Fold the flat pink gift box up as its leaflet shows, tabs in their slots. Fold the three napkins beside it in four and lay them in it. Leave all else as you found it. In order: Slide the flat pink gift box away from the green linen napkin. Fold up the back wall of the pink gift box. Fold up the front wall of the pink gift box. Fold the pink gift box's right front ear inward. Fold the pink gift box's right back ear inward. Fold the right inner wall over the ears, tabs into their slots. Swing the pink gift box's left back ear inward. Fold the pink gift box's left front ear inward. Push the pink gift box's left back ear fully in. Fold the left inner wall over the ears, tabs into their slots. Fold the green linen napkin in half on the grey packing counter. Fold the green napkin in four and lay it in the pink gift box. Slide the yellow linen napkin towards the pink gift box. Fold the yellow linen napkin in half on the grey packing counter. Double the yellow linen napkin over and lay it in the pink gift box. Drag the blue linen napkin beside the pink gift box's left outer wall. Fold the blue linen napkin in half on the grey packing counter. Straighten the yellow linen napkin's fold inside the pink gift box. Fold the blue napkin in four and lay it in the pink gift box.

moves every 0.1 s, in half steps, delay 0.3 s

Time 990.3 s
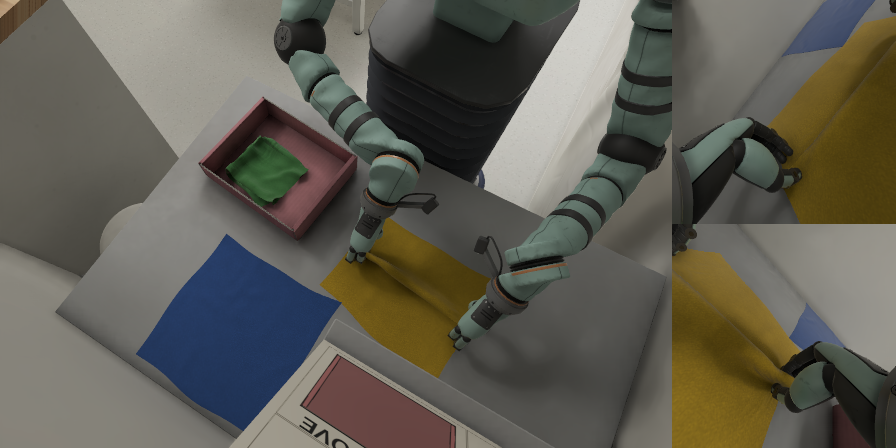C568 R510696310500600500440500420000t514536601i517547603m504550603e483644391 L553696274500600500564500577010t513471603i518448604m503447605e622658341

Rt500508497i500494498m500497499 Lt502485493i500511496m500505498
Rt502517492i499487495m500493498 Lt502484493i499512496
Rt502518492 Lm501506498
Ri500487495 Lt502483492i499513495
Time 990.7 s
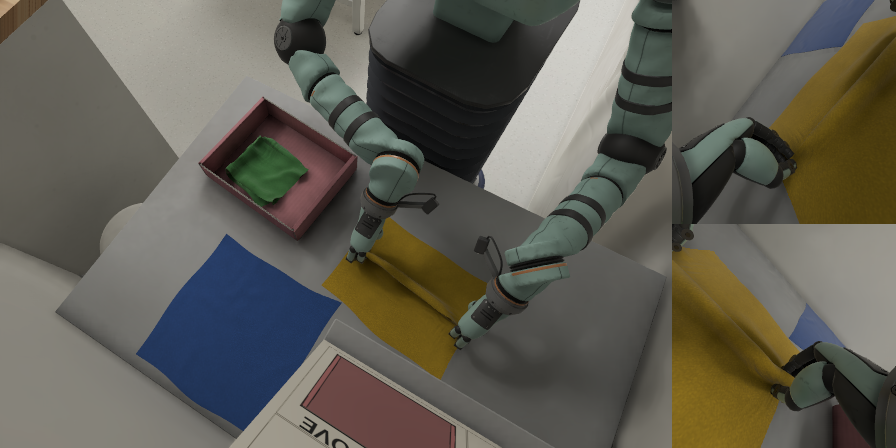C568 R511696310500600500440500420000t514536602i517547604m504549604e483644391 L553696274500600500564500577000t514464601i518452603m503451603e622658341

Rt503519491i501486494m500494498 Li499514495m501506498
Lt502482492m500506498
Rt502519490i498485494
Rt502520490m501493497 Li500514494m500507497
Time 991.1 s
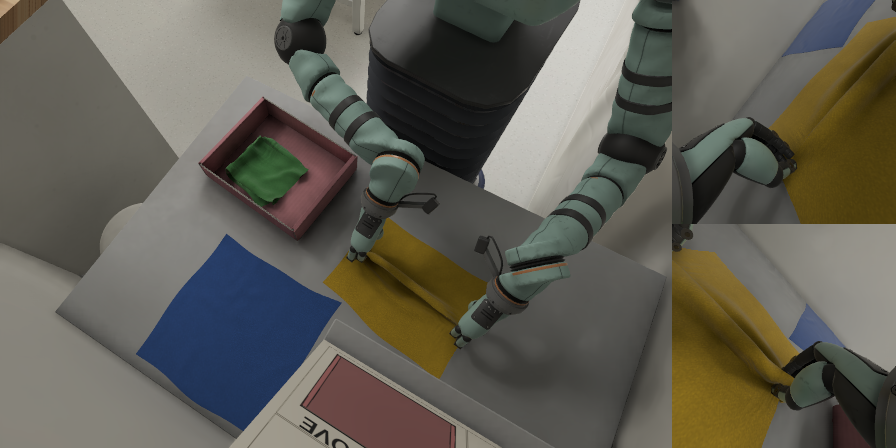C568 R511696310500600500440500420000t514536602i518547604m503547604e483644391 L553696274500600500564500577000t514464602i517452604m504452604e622658341

Lt503481491i501515494
Ri502485493
Lm500507497
Lt501480490
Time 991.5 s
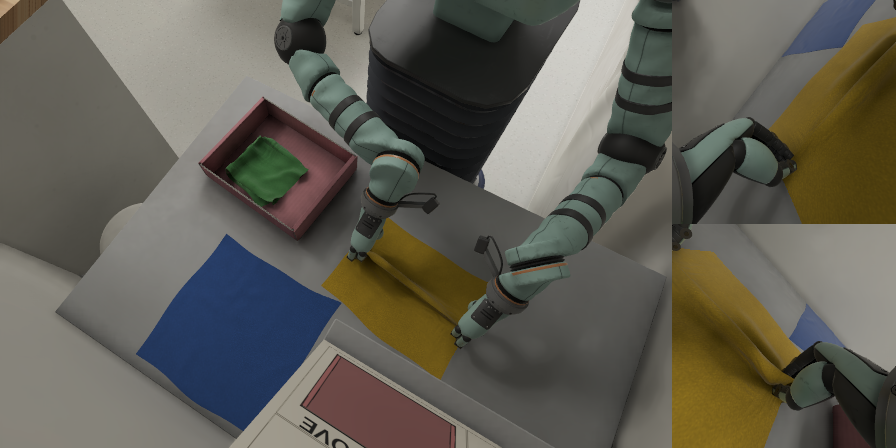C568 R511696310500600500440500420000t511536602i514546604m503546604e483644391 L553696274500600500564500577000t514464602i517452604m504453604e622658341

Lm500507497
hold
R499502502 Lm501507497
hold
hold
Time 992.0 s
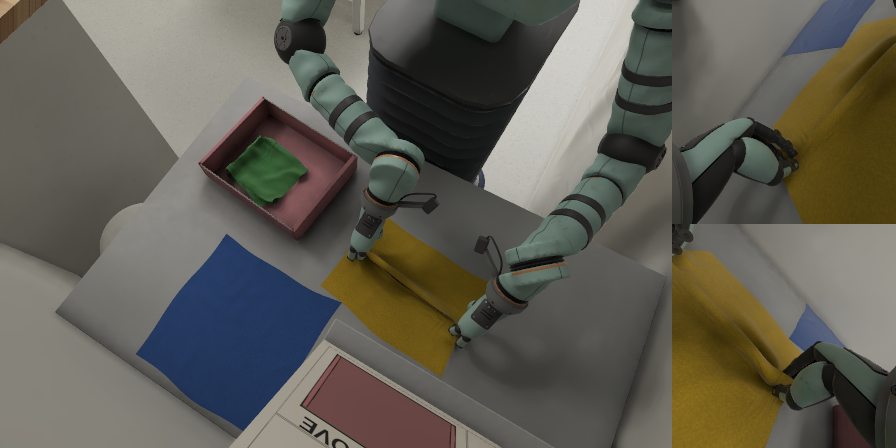C568 R511696310500600500440500420000t511536602i514546604m503546604e483644391 L553696274500600500564500577000t516465602i522453605m504454604e622658341

R499498502 L500500500t500479490
R499494502 L500496500
R499490502 L501490503i495515493m500507496
R499486502 L501486503m500508496
R501480503 L501482503
R500478504 L499478502
R498476504 L499474502i495516493
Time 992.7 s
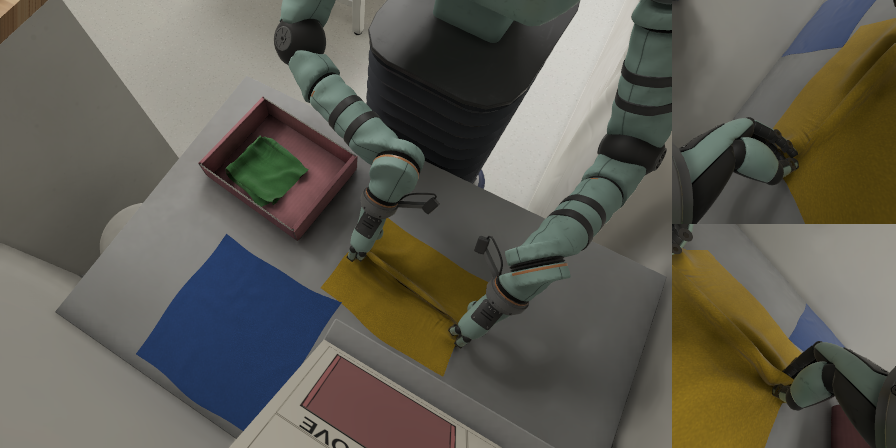C568 R511695310500600500440500420000t511536602i514546604m503546604e482644391 L553695274500600500564500577000t516464603i522453605m504454604e622658341

R498472504 L500470504
R500470504 L500468504
R500468504 L500468504i501518492
R499466506 L499466506
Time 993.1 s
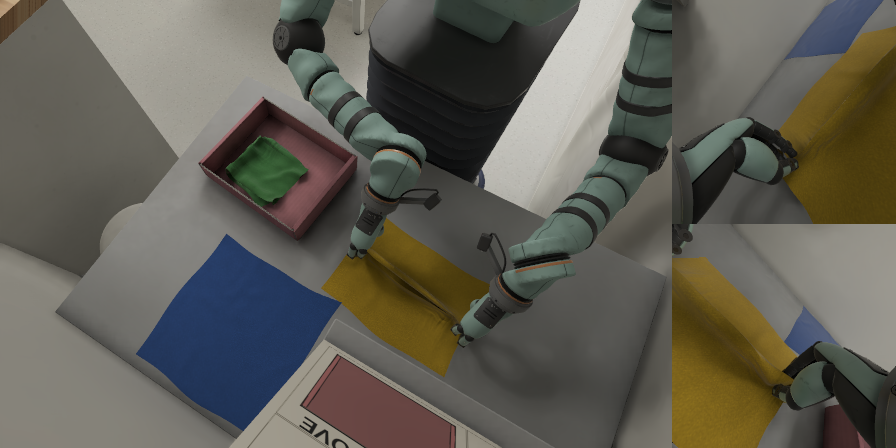C568 R511690310500600500440500420000t511536602i514546604m503546604e482644391 L554691274500600500564500577000t514463602i517452605m504455604e622658340

R500468509e493494496 L501468507
R499476506e493494496 L499476506
L498488504
hold
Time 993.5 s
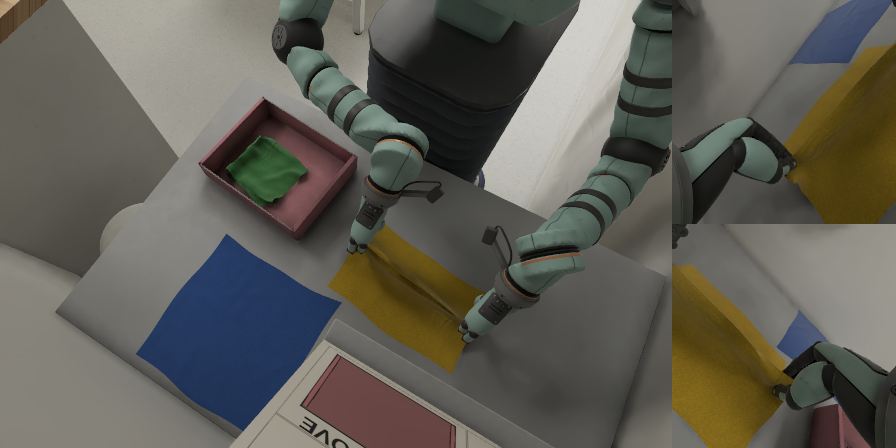C568 R511684311500600500440500420000t511536602i514546604m504546604e481643391 L554684275500600500564500577000t514462602i513451605m504457603e623657339

hold
hold
R500490504503500499500 L502488505503500499500
R499482506504498495500 L501480507504498497500
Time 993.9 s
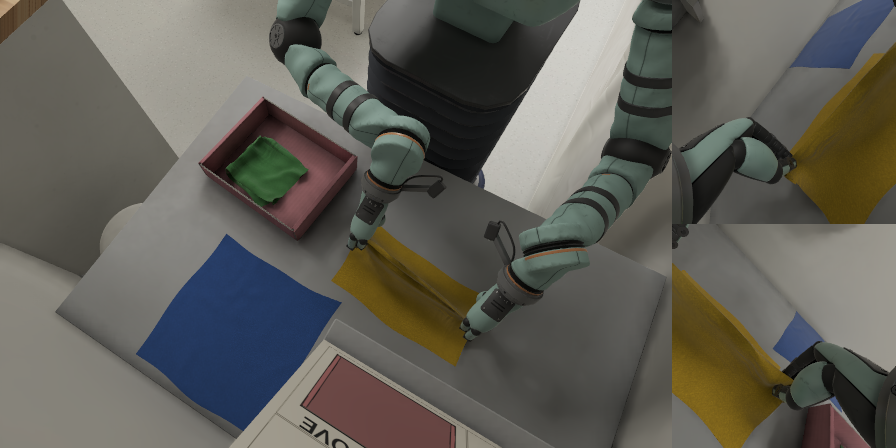C568 R511682311500600500440500420000t511536602i514546604m504546604e481643391 L553682275500600500564500577000t515462602i514451605m504457603e622657339

R499478506504498495500 L500478509504498495500
R496478507506498496500 L500476509504498495500
R498478508506498496500 L502476510504498495500
R500478509507498495500 L503476513505498494500
